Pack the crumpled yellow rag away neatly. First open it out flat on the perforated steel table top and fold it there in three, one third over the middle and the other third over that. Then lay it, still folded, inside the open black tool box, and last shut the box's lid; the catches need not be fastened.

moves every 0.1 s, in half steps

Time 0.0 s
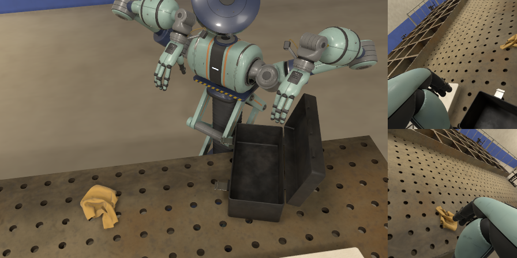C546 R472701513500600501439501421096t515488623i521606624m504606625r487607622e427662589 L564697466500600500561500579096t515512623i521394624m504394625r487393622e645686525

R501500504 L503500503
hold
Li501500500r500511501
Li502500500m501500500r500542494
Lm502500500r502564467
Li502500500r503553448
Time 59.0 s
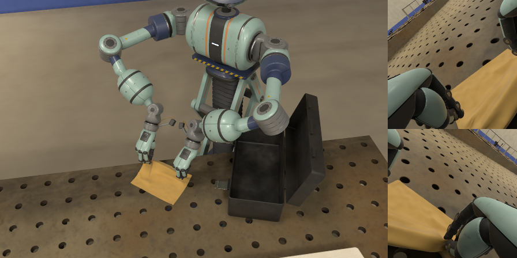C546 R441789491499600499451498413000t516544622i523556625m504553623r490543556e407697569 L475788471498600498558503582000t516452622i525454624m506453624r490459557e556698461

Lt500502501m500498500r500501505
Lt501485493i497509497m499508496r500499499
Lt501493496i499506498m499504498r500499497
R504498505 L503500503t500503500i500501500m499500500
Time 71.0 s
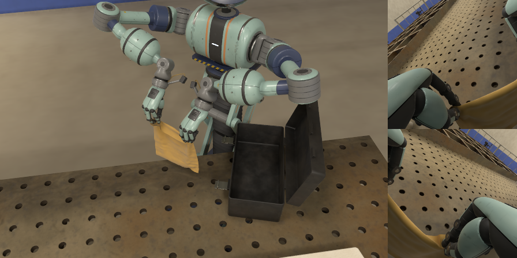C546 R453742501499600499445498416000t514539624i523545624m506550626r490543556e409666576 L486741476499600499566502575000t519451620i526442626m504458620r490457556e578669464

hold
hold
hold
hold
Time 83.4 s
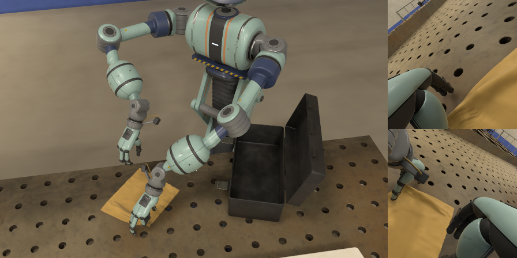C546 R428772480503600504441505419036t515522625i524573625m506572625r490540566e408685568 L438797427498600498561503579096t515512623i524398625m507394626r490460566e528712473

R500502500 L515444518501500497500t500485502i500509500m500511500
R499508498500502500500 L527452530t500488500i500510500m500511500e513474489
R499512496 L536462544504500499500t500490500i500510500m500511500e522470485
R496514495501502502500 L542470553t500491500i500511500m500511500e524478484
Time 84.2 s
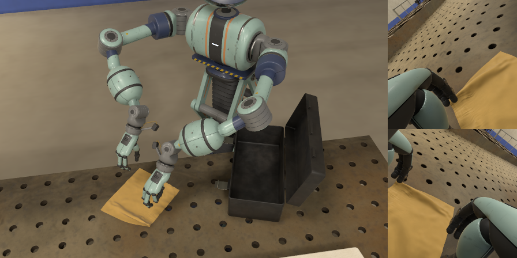C546 R426778477503600503439504421036t515522625i524573625m506572625r490540566e410689565 L452782443501600501562499579046t515483625i524424626m506422625r490460566e544696464

R493514494 L543476550503500497500t500498500i500504500m500505500e519484495
L528486534t500501500i500501500m500501500
R501502502 Lt500495499i500505499m500505499r500500499
Lt500499500i500501500m500502500r499500500
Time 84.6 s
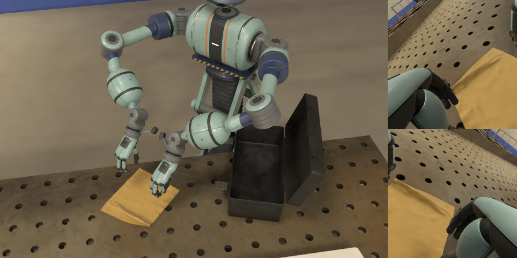C546 R425780476502600503438504421036t515522625i524573625m506572625r490540566e410690564 L458779450502600502562497579039t515481625i524428625m506426625r490460566e549692462

Lt500495499i500502499m500503499r500500499
Lt500501500i500498500m500500501r500500501
hold
R497520497499498503500 L501520502498496501500m500499500
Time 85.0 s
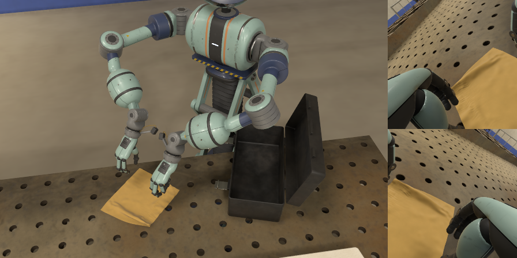C546 R425780476502600503438504421036t515522625i524573625m506572625r490540566e410691564 L457779450502600502562497578035t515478624i524428625m506428626r490460566e549692462

R485558482493490505500 L498558494495490504500
R481582479493486505500 L497584493493488505500
R488582490 L499584496e461566517
R497564499 L501566502498496501500
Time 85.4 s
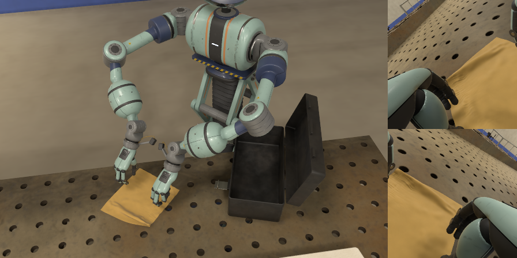C546 R421795472500600500444500417036t515522625i524573625m506572625r490540566e413701561 L456794448500600499557501582036t515479624i524428625m506427625r490460566e544703464

R503544503 L503544503
R504526505498500501500 L506526504
hold
hold
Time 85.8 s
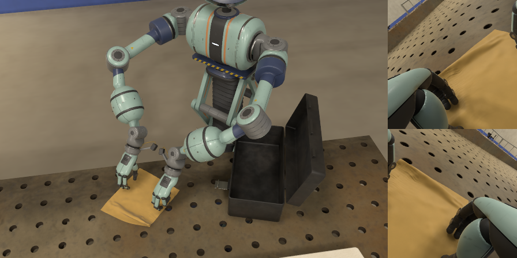C546 R422801472500600499444499417035t515522624i524573625m506572625r490540566e414706560 L456799448499600499556501583035t515478624i524428625m506427625r490460566e543707465

Rt500499500
Li500500501m500500501
R507504508t500499500 L512510508
R519504516 L524510517
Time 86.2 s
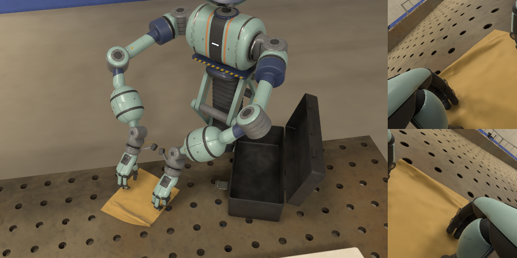C546 R422801472500600499444499417035t515522624i524573625m506572625r490540566e414706561 L456799448499600499556501583036t515478624i524427626m506428625r490460566e543707465

R528504523 L533510524
R532504528t501497500 L536510527t500502501
R532504528 L538510526e508508499
R533504526 L536510527t500503501e506506500
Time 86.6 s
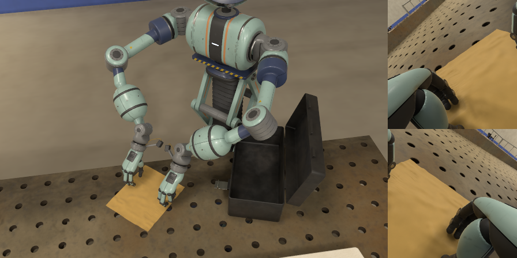C546 R428801476500600499444499417035t515522624i524573625m506572625r490540566e413706562 L462799453498600499556502583034t516476624i524427626m506427626r490460566e548707463

R533502526t501497501 L538510526i500501499e506508500
R534502528 L536510527t499505501
R532502526 L536510527
R532504526 L536510527t499506501
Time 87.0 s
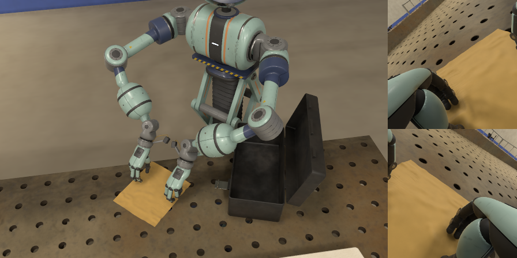C546 R434801481500600499444499417037t515521624i524573625m506572625r490540566e412706563 L468799458499600499556502583033t516476624i524428625m506427626r490460566e553706462

R526504522 L532510522t499507501m499501500
hold
Rt500498500 Lt499507501
Lt499508500
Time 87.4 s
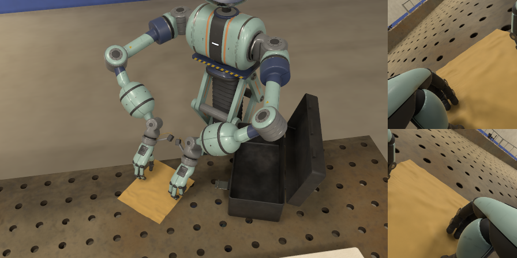C546 R437801483500600499444499417036t515521624i524573625m506572625r490540566e412706563 L472799460499600499556502583034t516477625i524428625m506428625r490460566e555707462

hold
Rt500503500i500497500m500496500 Lt499498500i500502500m501504500
Rt500504500i500495500m500495500 Lt500496500i500504500m501505500
Rm500495500
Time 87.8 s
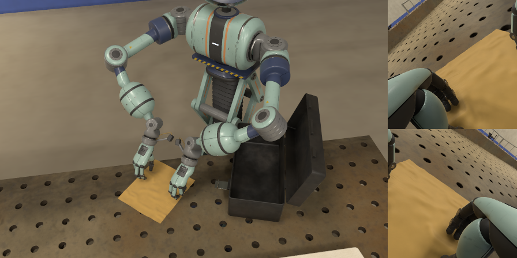C546 R437801484500600499444499417033t515522624i524570625m506569625r490540566e412706563 L472799460499600499556501583033t515478624i524430625m506432625r490460566e555707462

Rt500504500i500495500m500495500 Lt500495500i500504500m500505500
Rt500504500i500495500m500495500 Li500504500m500505500
Rm500495500 Lt500495500m500505500
Rt500504500i500495500m500495500 Lt500494500i500504500m500505500
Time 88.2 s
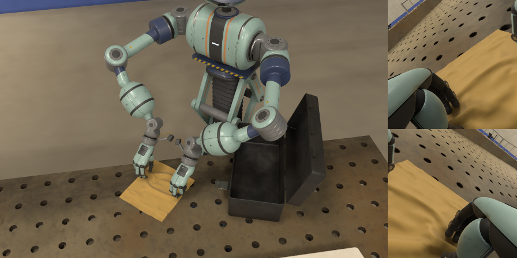C546 R438801484500600499444499417023t515526624i524564625m506563625r490540566e412706563 L472799461499600500556501583026t515477625i524435625m506437625r490460566e555706462

Rt500504500i500495500m500495500 Li500504500m500505500
Rt500504500i500495500m500495500 Lt500493499m500505500
Rt500504500i500495500m500495500 Lt500493499i500504500m500505500
Rt500504500i500495500m500495500 Li500504500m500505500
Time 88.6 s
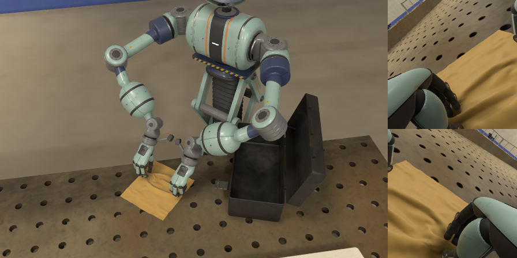C546 R438801484500600499444499417013t515530624i524559625m506557625r490540566e412707563 L472799461499600500556501583017t515473624i524439625m506443625r490460566e555706462

Rt500504500i500495500m500495500 Lt500494500m500505500
Rt500504500i500495500m500495500 Li500504500m500505500
Rt500504500i500495500m500495500 Lt501495500i500504500m500505500
Rt500505500i500495500m500495500 Lt501494500m500505500
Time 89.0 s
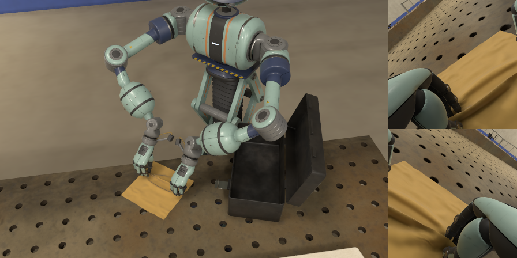C546 R437801484500600499444499417002t515535624i524553626m506551625r490540566e412707563 L472799461499600500556501583009t514471625i524444625m506449625r490460566e555706462

Rt500505500i500494499m500495500 Lt501493500i500504500m500504500
Rt500505500 Lt501492499i500504500
Rt500506500 Lt501491499i500504500
Rt500507498i499496499m499496498r500500499 Lt501491499i500504500
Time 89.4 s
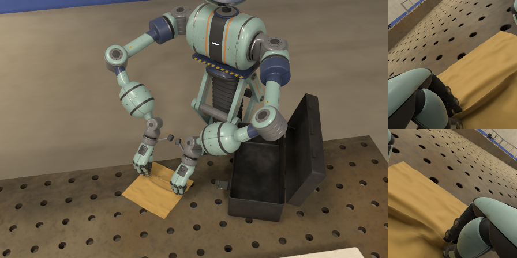C546 R437801484500600499444499417000t515537625i525549625m507548626r490540566e412706563 L472799461499600500556501583002t515467625i524449625m507453625r490460566e555706462

Rt502519493i496491496m498491495r500500497 Li500504499
Rt503530486i494486493m498485491 L504510500t500491499i500504499
Rt504534484i494484492m499484490r500500497 Lt501485495i498505498m499507497r500500499
Rr500500497 Lt503474489i497509496m498512493r500500497
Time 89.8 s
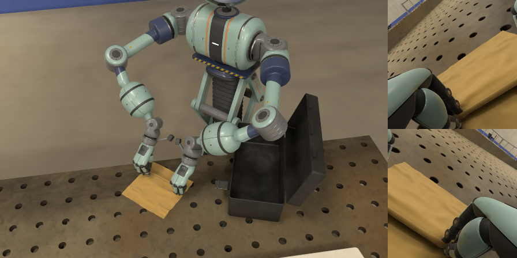C546 R438801484500600499444499417000t515539625i525547625m505547625r490540564e412707563 L472799461499600499556501583000t515465626i524452625m507451626r490460566e555706462

Ri493486493 Lt504465483i495513494m497517490
R500490500497500503500i494484492r500500497e509496486 L501498497496500501500m497516490r500500497
R496468495495502508500r500500497e506486489 L499476492494502507500r500500497e497492499
R493452488492502512500e506482487 L493454488491502510500e506484498
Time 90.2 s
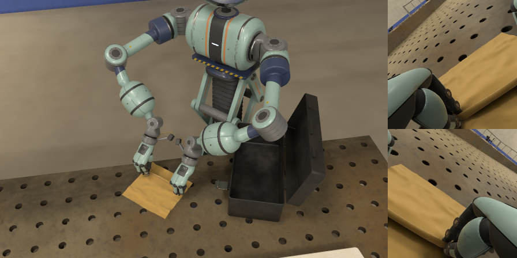C546 R437799483498600497444497417000t515539625i524548625m506547626r490541560e412704563 L472799460498600498556503583000t515463625i524454624m507452626r490460563e556706461

R490446485490504512500r500501497e505482490 L490444485488502513500r500500497e504484499
R487452482490504512500 L485452482488504513500r500500497e497486499
R479460474491504514500r500501498 L478460472490504512500
R472468466491504514500r500501499 L472468466490504512500r500499497
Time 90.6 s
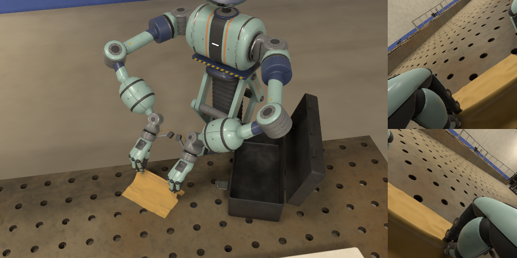C546 R433788477487599489442484420000t515539625i524548625m506547625r490542557e412700561 L467787454487599489557516580000t515463625i524454624m507452626r490460559e559702461

R468470461491504514500r500501499 L470472460491504514500
R467472459491504514500r500501499 L469474458491506514500
R469472463491504514500r500501499 L469472458491506514500r500499499
R469472463491504514500 L470472462491504514500e480506503
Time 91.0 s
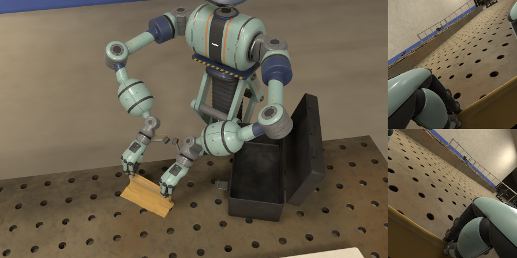C546 R425782468477596483442472423000t515539625i524548625m506547625r490543556e415699558 L459781445477596483558527577000t515463625i524454624m507452626r490459557e560702460

R469472463491506514500 L469474463491504514500r500499499e478504504
R477480473491504510500 L476480471491504510500r500499499
R489490489t504532484 L491490486
R498498501
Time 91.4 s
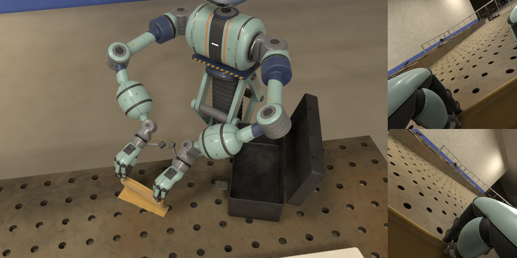C546 R420778461470593479443464426000t515539625i524548625m506547625r490543555e417698556 L454777438470593479558536574000t515463625i524454624m507452626r490457556e558702461

R501498504
hold
hold
hold
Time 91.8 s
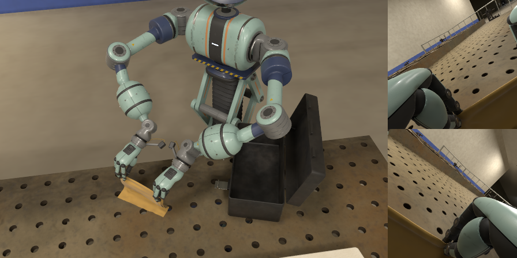C546 R420778461470593478443464426000t515539625i524548625m506547625r490543555e417698556 L454777438470593479558536574000t515463625i524454624m507452626r490457556e558702461

hold
hold
hold
hold
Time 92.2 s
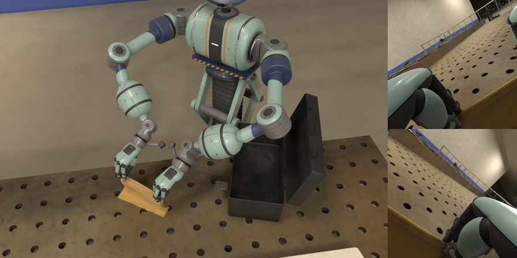C546 R420778461470593478443464426000t515539625i524548625m506547625r490543555e417698556 L454777438470593479558536574000t515463625i524454624m507452626r490457556e558702461

hold
hold
hold
hold
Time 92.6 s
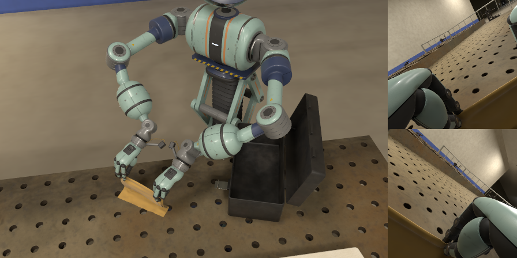C546 R420778461470593478443464426000t515539625i524548625m506547625r490543555e417698556 L454777438470593479558536574000t515463625i524454624m507452626r490457556e558702461

R513504518501502502500 L513498518501502502500
R527510532 L526500533
R534512538501502502500 L534504538501502502500
R533514541 L534506538
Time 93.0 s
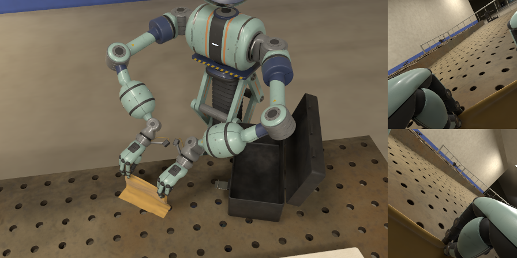C546 R424780466469593479442464427000t515539625i524548625m506547625r490543555e417699556 L458778443468593480558536573000t515463625i524454624m507452626r490457556e563704460

R533518541503502501500 L533512541e509514501
R533518541 L534516543501502502500e503512501
R535518542501502502500 L534518543e507516502
R534520543 L535518540
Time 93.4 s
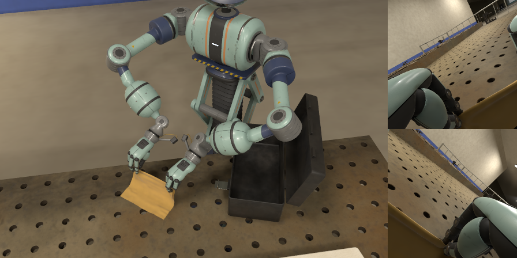C546 R431784475467592480441464427000t515539625i524548625m506547625r490543555e417702557 L465781452467592480558536573000t515463625i524454624m507452626r490457556e568706460

R535518542 L534518543
R533520541502500499500 L533522541502502499500
R530520540504500499500 L530522540503500497500e499516503
R529522536505500496500 L530524538504498494500e490510502
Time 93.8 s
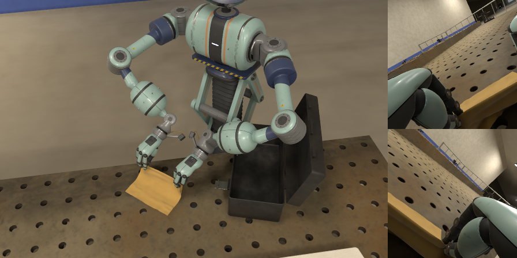C546 R437789483468593481441465427000t515539625i524548625m506547625r490543555e417705557 L472786460468593482559535573000t515463625i524454624m507452626r490457556e572710461

R528524534506498493500 L528526534503498492500
R525522531505496492500 L526530533505498492500
R522522530508496486500 L520530531508496488500
R518522525511494483500 L516526526511494483500
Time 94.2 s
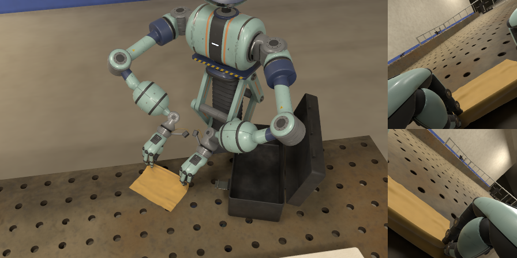C546 R443794490475596485441473424000t515539625i524548625m506547625r490543555e416708559 L477792467474596485559527576000t515463625i524454624m507452626r490457556e571713461

R512520521515492477500 L512524521515492477500
R508518516516490475500t504531485i495485493m499486491 L508522516516490475500t504467485e452484499
R504508509509494484500t503521491i497493497m500494495r500499502 L504512511511494483500t503477490i497504498m499507494r500501502e461488500
R502502506t501500498i500509501m501511499r500497506 L502502506t501498497i500489501m500489499r500501505
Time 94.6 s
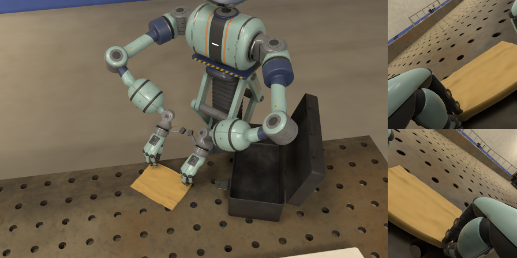C546 R445798493490599493442489419000t515539625i524549625m506548625r490543556e412707563 L479797470490599494558511581000t515463625i524453624m507452626r490457556e565711461

Rt500485500i501519501m501525502r500499507 Lt500513500i500479502m500476502r500500507
Rt499481500i501521499m499522500r500500507 Lt500517500i500480501m500479500r500500507
Rt499482501i500516499m499516500r500499506 Li499485500m499485500r500501505
Rt499493500m500504499 Lt500507500i500493499m499496498r500502504
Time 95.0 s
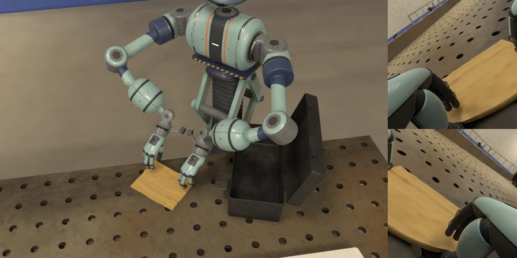C546 R445798494490599493442489419031t515524624i524569625m506571625r490541564e412707563 L480797471490599494558510581030t515476624i524432626m507429625r490458564e565711461

Rt500499500i500502500r500499502 Lm499500500
hold
Ri500499500
Lt500499500
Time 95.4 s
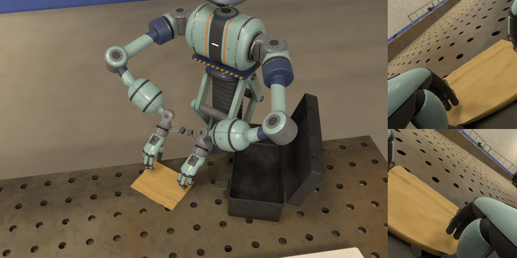C546 R445798493490599494442489419034t515523624i524571625m507571625r490540566e412707563 L480797470490599494558510581034t515478624i524429625m506429625r490460566e565711461

hold
hold
R501498502
hold
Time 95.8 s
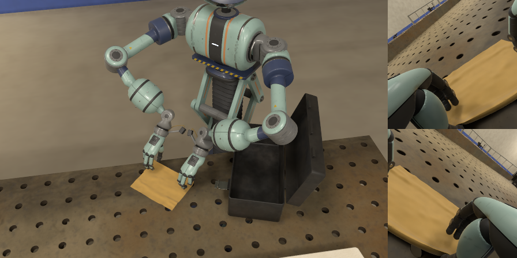C546 R445798493490599494442489419033t515523624i524571625m507571625r490540566e412707563 L479797470490599494558510581033t515477624i524429625m506429625r490460566e565711461

hold
hold
hold
R501496504 L501496502
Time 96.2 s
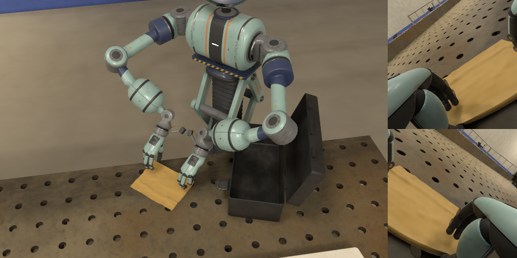C546 R445798493490599493442489419033t515523624i524571625m507571625r490540566e412707563 L480797470490599494558510581033t515477624i524429625m506429625r490460566e565711461

R501486504 L501484502
R503470501 L501470502
R500452500502500499500 L500452500
R496440495503498497500t500498500i500502500m500501500 L497442497501500497500t500502500i500498500m500498500e496462495
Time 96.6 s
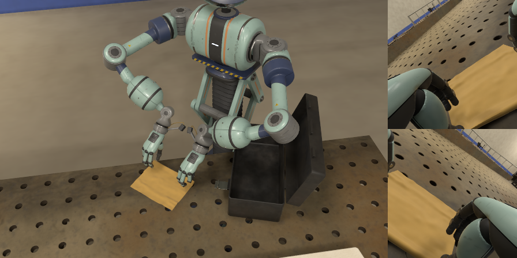C546 R445792493491599494442490419033t515523624i524571625m507571625r490540566e411703564 L479791470490599494558510581033t515477624i524429625m506429625r490460566e566708461

R488442485504498494500 L487442483504498494500e483452496
R477448473507498491500 L478448470509498490500i500499500
R466458462512496487500 L467458459511496485500
R464462456511496485500 L464462456511496485500
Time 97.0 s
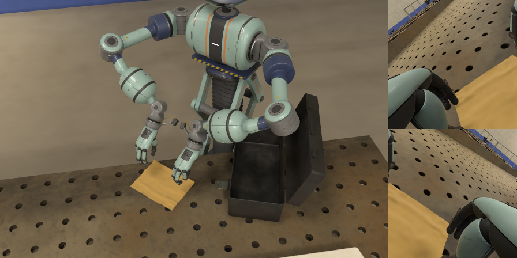C546 R440781487497600500443498418036t515521624i524573625m507572625r490540566e409693566 L475780464498600499557502582036t515479624i524428625m506427625r490460566e563697460

R477476473506498489500 L477476474507498491500
R493490492
R503498503 L503498503
hold
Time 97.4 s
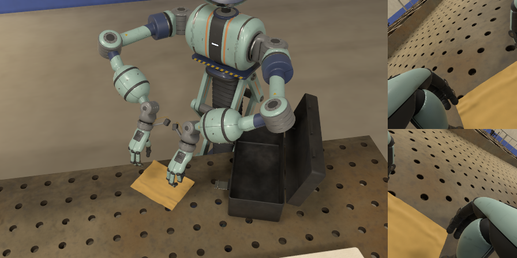C546 R437778483502600503444504417037t515521624i524573625m507572625r490540566e409691566 L472777460502600503556496583036t515479624i524428625m506427625r490460566e561695460

R503504503 L503504501500500500500
R499528498502502499500 L499528498502502499500
R497552493506502498500 L497552493505504496500e472528504
R498562490505502496500 L498562490505504496500e468532506
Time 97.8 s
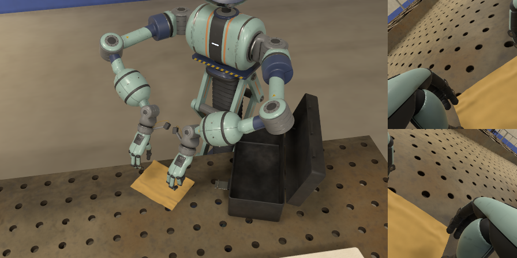C546 R437782483503600504443505418037t515521624i524573625m507572625r490540566e410694564 L472782460503600504557495582036t515479624i524428625m506427625r490460566e559697460

R499564492505504496500 L499562492505502496500
R500556496 L501556497
R503548501 L503548501
R501538504 L503538503
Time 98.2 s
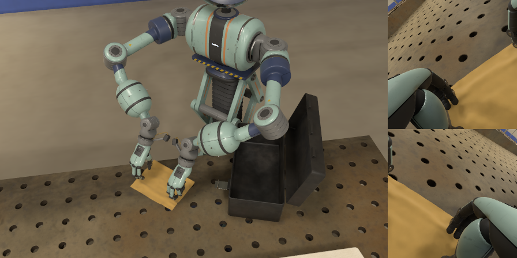C546 R437797481505600507442509419037t515521624i524573625m507572625r490540566e413703561 L471796458505600507558491581036t515479624i524428625m506427625r490460566e556704461

R502528506 L504528505
R507514512e511512489 L507514506500502500500
R513502518 L511508513
R517502521 L512508515i500499501
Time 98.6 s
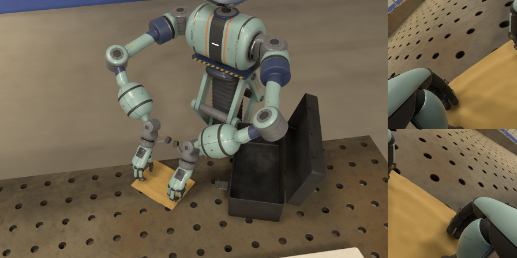C546 R438800482505600506442508419036t515521624i524573625m507572625r490540566e413704561 L471799458505600507558492581036t515479624i524428625m506428625r490460566e556706461

R515502522 L513508517500500500500i500499501
R511504517495500504500m499501500 L512510515494500502500
R506506510488500509500 L511514511490500506500
R505506507492500507500i500499501 L509514507493500505500
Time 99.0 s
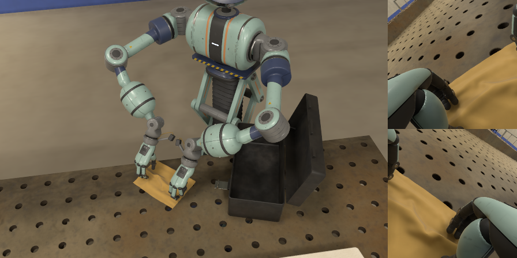C546 R440801485503600503442504419036t515521624i524573625m506572625r490540566e412706562 L472799460502600503559497581037t515479624i524428626m506428625r490460566e558708461

Rm500501501
Rt500501500i500500501
R501504504500500500500t501505500i500498500m500497500r500500499
Rt501508499i500497499m500496499r500500497 Lt500500501
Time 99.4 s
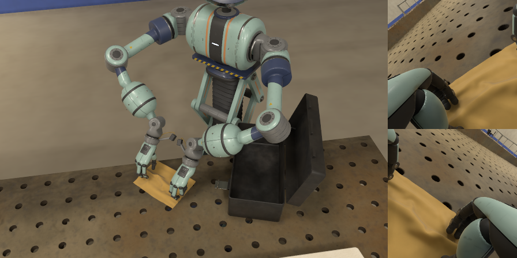C546 R440801485500600500442500419035t515522624i524572626m506572625r490540566e412706562 L472799460499600500559500581037t515479624i524427626m506427625r490460566e559709461

Rt500505499
Rt500503500r500500497
Rt500499500r500501497
Rt500498501m500501501r500501498
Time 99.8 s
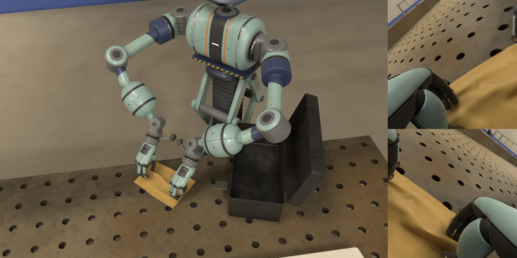C546 R440801485501600500442500419027t515527623i524569625m506569624r490540562e412706562 L472799460499600501559500581036t515478625i524427626m506427625r490460566e559709461

Rt500501500i500499500m500499500r500501500 Lt500498500i500503500m500502500
Rt501511498i499494499m500494499 Lt500494500i500506500m500505500
Rt502522493i499488497m500489496r500500499
Rt503527490i498486496m500487495r500500497 Lt500494500i500506500m500505500
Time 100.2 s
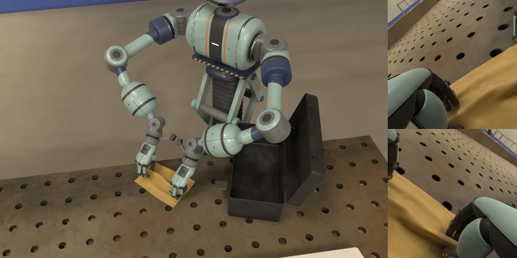C546 R440801485501600500442501419012t516536622i523564624m506564623r490541562e412706562 L472799460499600501559500581029t515475625i524431626m506431625r490460566e559709461

Rt502521492i499488497m500489496 Lt500494500i500506500m500505500
R500500500t501512495m500493498r500501497 L506512504499500498500i500506500m500505500
Ri499491497m500493498r500501497 Lt500495500i500506500m500505500
Rt501513494i499489497m499492498 Lt500494500i500506500m500505500
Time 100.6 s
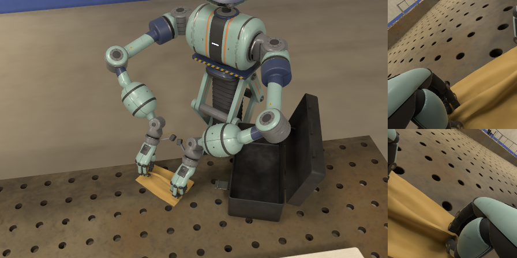C546 R440801485500600500442501419000t517546619i523560623m506557622r490542558e413706562 L472799460500600501559500581018t515470625i524439626m506437625r490460566e559709461

Rt501514494r500501498 Li500505500m500505500
Rt501515494i499488497m499491497 Lt500494500i500505500m500505500
Rt501516493i498488496m500491497 Lt500494500i500505500m500505500
Rt501517492i498487495m500491496 Lt501494500i500505500m500505500
